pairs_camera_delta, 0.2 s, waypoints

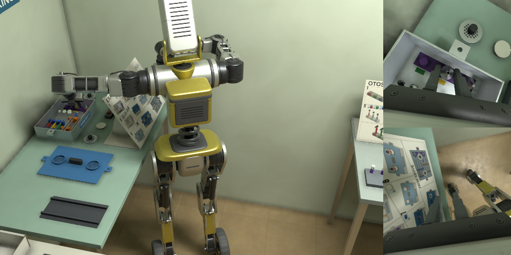R -132 -199 2050, 1 80 61, 98 10 -15, 26. L -619 -123 2227, -1 38 92, 100 -3 2, 29. Base. Camera 2105, -1 -79 -61

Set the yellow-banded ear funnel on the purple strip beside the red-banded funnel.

R: position x=+0 y=+0 z=+0 rotation rx=+0.1 ry=+0.5 rz=+0.2 grip=-1 | L: position x=+0 y=+3 z=+2 rotation rx=-0.4 ry=+0.5 rz=+0.2 grip=-3 | base forward=+0 left=+0 turn_left=+0.0
